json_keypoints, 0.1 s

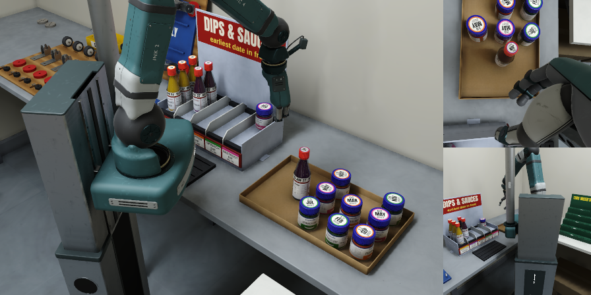R 354 301 273, -13 61 -78, 25 -74 -62, 43, tips 15 18 125, 24 76 126, 7 76 126. Base. Camera 390 -868 963, -14 80 -58, 99 15 -3
{"arm": {"points": [369.9, 228.0, 366.8, 346.3, 324.6, 292.5, 361.8, 277.6, 253.3], "thumb": [14.9, 18.0, 124.7], "index": [24.0, 76.0, 125.6], "middle": [6.6, 76.1, 125.6]}, "base": [0.0, 0.0, 0.000]}

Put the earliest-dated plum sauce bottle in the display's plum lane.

{"arm": {"points": [379.4, 195.1, 357.2, 391.7, 293.2, 282.4, 387.4, 243.9, 243.4], "thumb": [15.1, 17.8, 124.2], "index": [23.9, 76.6, 125.2], "middle": [6.6, 76.1, 125.7]}}
